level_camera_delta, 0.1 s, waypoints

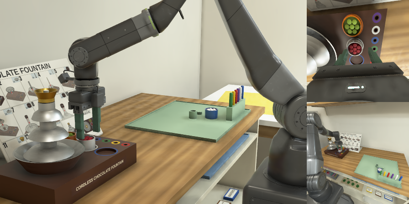R -181 350 1098, 0 100 0, 47 0 88, 64. Base. Camera 1296, 0 23 97, 100 0 0

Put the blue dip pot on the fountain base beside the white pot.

R569486581500500500500 B500500500
